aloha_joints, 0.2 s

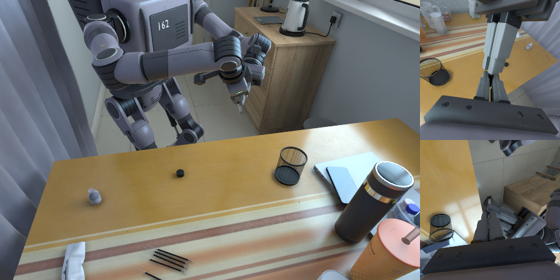R joints 89 36 -75 66 -65 89 166, 542 -177 232, -7 56 -82, -70 55 44, 7. L joints 66 -6 -48 62 -106 64 -33, 539 -158 204, 12 -81 -57, -99 -15 1, 10. Torso joints 310. Camera 811 -779 624, -39 64 -66, 84 54 3
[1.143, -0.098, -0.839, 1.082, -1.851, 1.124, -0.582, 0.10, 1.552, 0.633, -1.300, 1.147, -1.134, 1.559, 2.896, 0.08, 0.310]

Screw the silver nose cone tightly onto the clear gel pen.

[1.143, -0.097, -0.838, 1.083, -1.851, 1.123, -0.583, 0.00, 1.552, 0.633, -1.300, 1.148, -1.135, 1.559, 2.899, 0.24, 0.310]
